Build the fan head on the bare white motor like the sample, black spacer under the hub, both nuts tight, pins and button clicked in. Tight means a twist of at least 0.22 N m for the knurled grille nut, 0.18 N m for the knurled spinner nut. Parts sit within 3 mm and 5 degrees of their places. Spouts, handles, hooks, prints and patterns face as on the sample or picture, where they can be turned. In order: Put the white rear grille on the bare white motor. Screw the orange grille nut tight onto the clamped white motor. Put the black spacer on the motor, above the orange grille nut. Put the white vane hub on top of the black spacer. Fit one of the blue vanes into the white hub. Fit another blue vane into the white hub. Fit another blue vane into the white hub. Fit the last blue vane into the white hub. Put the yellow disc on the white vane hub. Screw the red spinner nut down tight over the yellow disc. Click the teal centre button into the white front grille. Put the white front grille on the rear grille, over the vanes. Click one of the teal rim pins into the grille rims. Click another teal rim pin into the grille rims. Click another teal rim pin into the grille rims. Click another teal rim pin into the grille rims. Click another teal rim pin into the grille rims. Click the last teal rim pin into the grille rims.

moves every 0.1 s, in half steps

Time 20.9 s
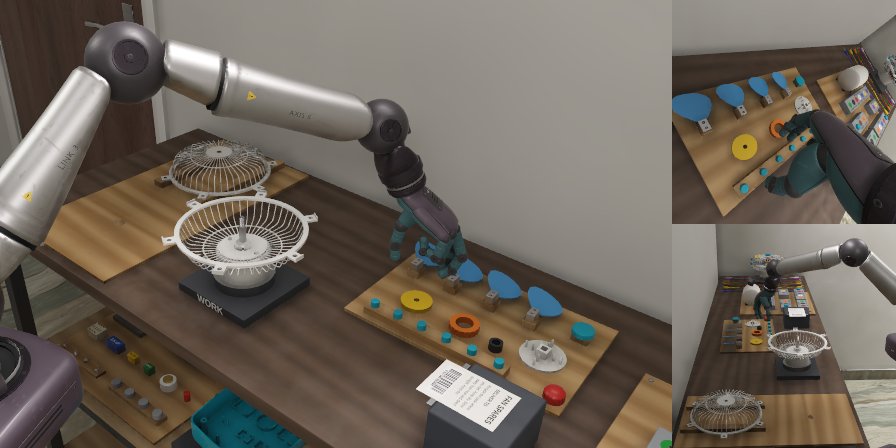C531 R541658485484599502597516483062t515508624i524585626m506586626r490540566l479539560e440575466

R594558464497498474500
R576560472497498479500
R556558478499500482500
R535552485499500487500
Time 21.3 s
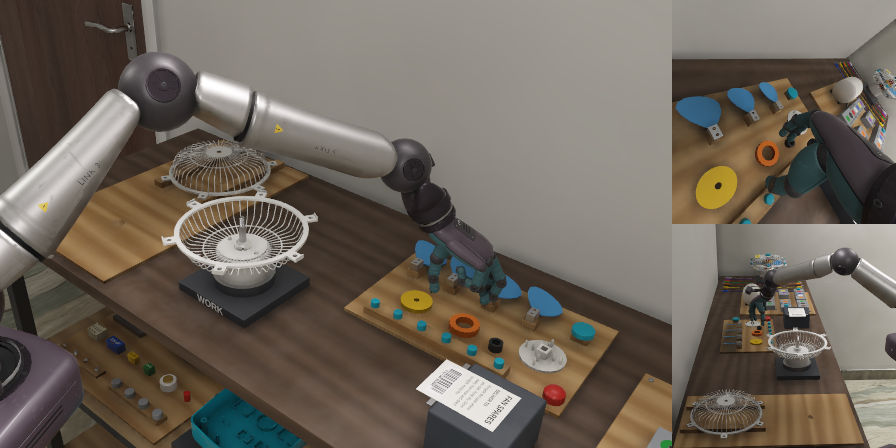C531 R555667480495600500599505484062t515508624i524585626m506586626r490540566l479539560e448584467

R519542489500500491500
R506526494
R501512497
hold
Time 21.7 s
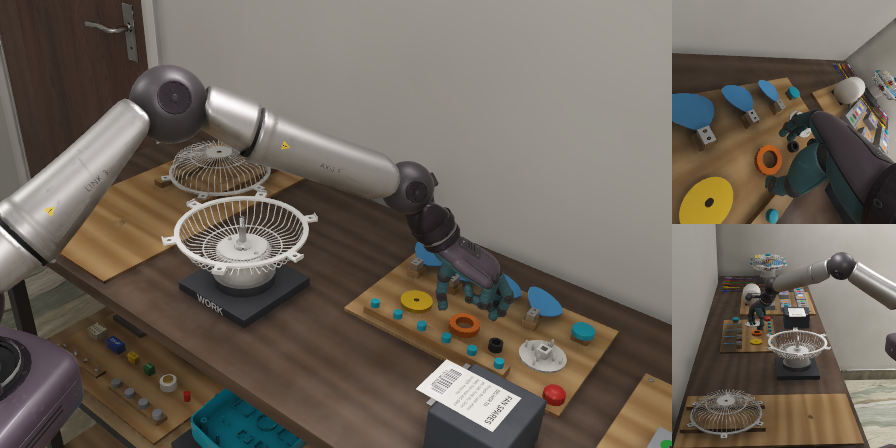C531 R559674479500600500599500484062t515508624i524585626m506586626r490540566l479539560e450588468

hold
hold
R496510500
R494524501502500499500
R494532501
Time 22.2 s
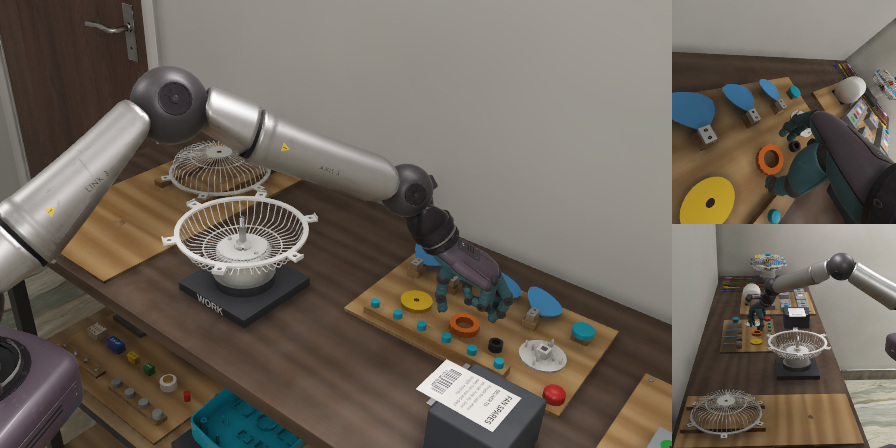C531 R558676479500600500599500484062t515508624i524585626m506586626r490540566l479539560e450589468

R496532500
R497526499
R497518499
R497510499
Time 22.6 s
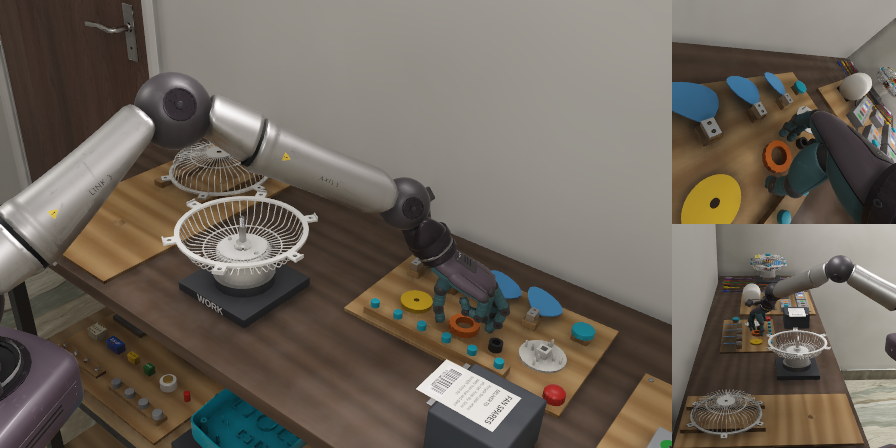C531 R558681479500600500599500484062t515508624i524585626m506586626r490540566l479539560e451591469

hold
hold
hold
hold
Rt500507500i500496500m500495500
